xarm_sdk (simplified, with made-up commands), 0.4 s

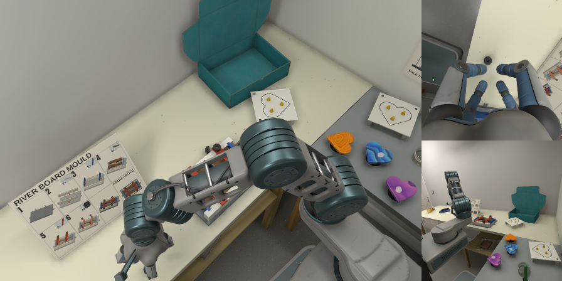R 444 378 91, 9 8 -99, 94 -34 5, 36, tips 0 -27 158, 27 0 158, 0 28 158, -27 0 158. Base. Camera 111 435 1049, 43 -35 -83, -65 -76 -1
arm.set_servo_cartesian([444.5, 377.7, 91.2, 177.0, -6.2, 70.4])
arm.set_gripper_position(190)
arm.move_thumb(0.0, -27.2, 157.5)
arm.move_index(27.2, 0.0, 157.6)
arm.move_middle(0.0, 27.7, 157.9)
arm.move_ring(-27.2, 0.0, 157.9)
base.move(0.0, 0.0, 0.0)

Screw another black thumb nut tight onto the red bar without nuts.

arm.set_servo_cartesian([437.2, 390.9, 69.5, 180.3, 0.1, 74.4])
arm.set_gripper_position(189)
arm.move_index(27.7, 0.0, 157.6)
arm.move_middle(0.0, 27.8, 157.9)
arm.move_ring(-27.2, 0.0, 157.8)
base.move(-0.1, 0.0, 0.0)
